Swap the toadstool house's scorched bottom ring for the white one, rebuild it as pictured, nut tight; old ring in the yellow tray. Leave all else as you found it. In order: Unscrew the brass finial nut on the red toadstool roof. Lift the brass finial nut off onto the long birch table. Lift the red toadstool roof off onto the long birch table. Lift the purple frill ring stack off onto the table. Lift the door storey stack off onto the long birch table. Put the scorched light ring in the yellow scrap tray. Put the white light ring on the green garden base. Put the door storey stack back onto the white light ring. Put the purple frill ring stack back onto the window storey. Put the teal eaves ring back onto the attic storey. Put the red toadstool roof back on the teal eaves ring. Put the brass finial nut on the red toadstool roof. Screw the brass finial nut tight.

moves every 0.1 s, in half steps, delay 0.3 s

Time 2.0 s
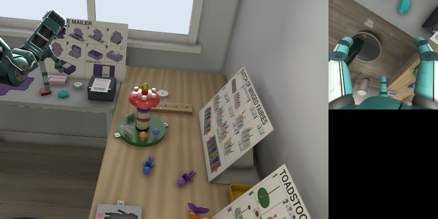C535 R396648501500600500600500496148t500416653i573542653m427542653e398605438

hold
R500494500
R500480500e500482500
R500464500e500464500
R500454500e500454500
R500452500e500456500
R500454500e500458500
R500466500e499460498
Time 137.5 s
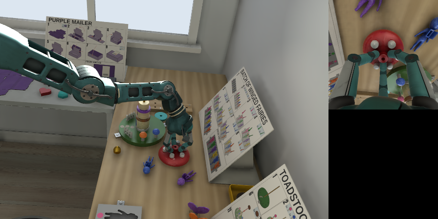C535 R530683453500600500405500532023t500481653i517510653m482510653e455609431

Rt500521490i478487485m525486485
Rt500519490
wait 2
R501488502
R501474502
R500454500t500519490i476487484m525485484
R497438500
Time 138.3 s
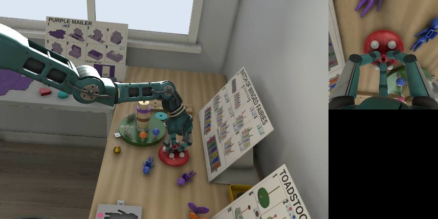C535 R530683453500600500405500532020t500483652i516509652m483510652e455609431

R492420506t500522488i473485481m528484481
R486406514500498500500t500524486i471483478m531482478
R473406527500490500500t500525485i469483476m532481476
R461412537500484500500
R456416541498484501500
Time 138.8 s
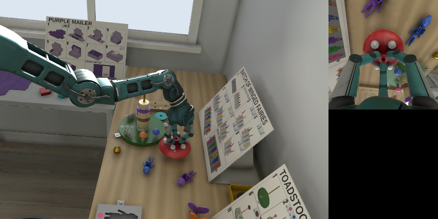C535 R529668454500600500405500532019t500483652i515509652m483510652e452612431

R456416544498484501500
R456414544501484502500
R456416544501484502500
R454416545498484501500
R451420548498482501500
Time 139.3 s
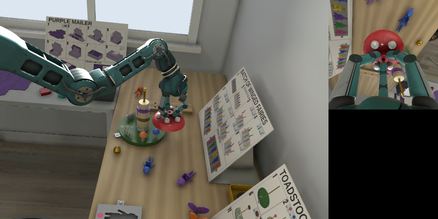C535 R519645464501600500402501519019t500483652i515509652m483510652e449612437

R446432554501484502500
R440448559501486502500
R442468555500486500500
R452488545498490501500
R470512527498494501500
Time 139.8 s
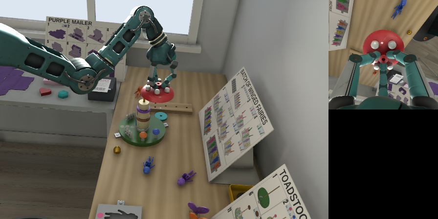C535 R506625478500600501400500504019t500483652i515509652m483510652e447608446

R489528512
R497534503
R500526500i469484477
R500520500i469484477
R500516500i469484477
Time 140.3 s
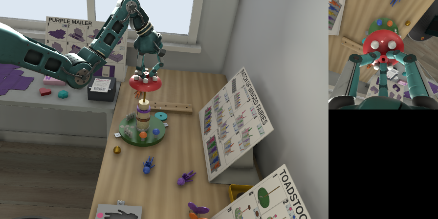C535 R497627486500600500400500497019t500483652i515509652m483510652e442610449

Ri469484476
Ri469484476
Ri469484476
Ri469484477
R499500498i469484477
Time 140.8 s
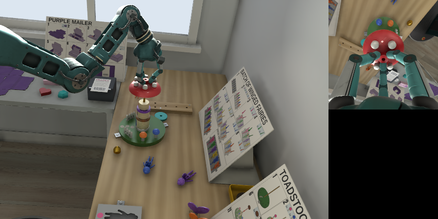C535 R497632486500600500400500497019t500483652i515509652m483510652e441612448

R499516498i469484477
R500534500i469484477
R500540500i469484477
R500538500i469484477
R499530498i469484477
R499520498i469484477
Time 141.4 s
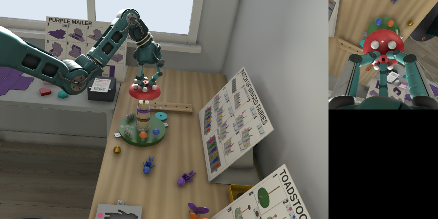C535 R497637486500600500400500497019t500483652i515509652m483510652e439614446

Ri469484476
R500500500i469484476
Ri469484477
Rt499524486i469484477
R500494500i468485476
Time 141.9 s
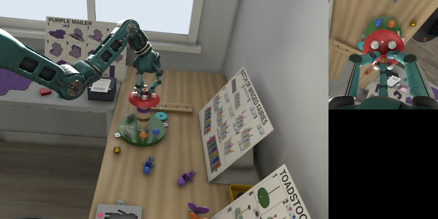C535 R497643486500600500400500497019t500483652i515509652m483510652e438616445

R500478500i468485476
R500456500i468485476
R500426500i468485476
R499406498i468485477
R500414497t499524486i468485477
R506436492t499524486i468485476
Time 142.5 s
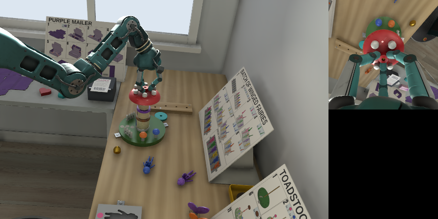C535 R497639486500600500400500497019t500483652i515509652m483510652e439615446

R522466477500504500500t499524486i468485476
R538492461500508500500t499524486i468485476
R554520446501510502500t499524486i468485476
R561540439500512500500t499524486i468485476
R555562444500512500500t499524486i468485476
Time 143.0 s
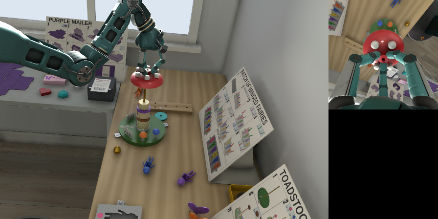C535 R500621483500600500400500499019t500483652i515509652m483510652e446606448

R548576451500514500500t499524486i468485476
R541582456500514500500t499524486i468485476
R541584459500512497500t499524486i468485476
R541584459500512497500t499524486i468485476
R543584457500512500500t499524486i468485476
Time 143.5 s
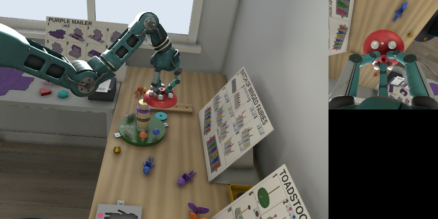C535 R515636468499600500401499511019t500483652i515509652m483510652e449611438

R543582457502514499500t499524486i468485476
R541584461500514497500t499524486i468485476
R531590469500510497500t499524486i468485476
R520592481t499524486i468486476
R508580491t499524486i468486476
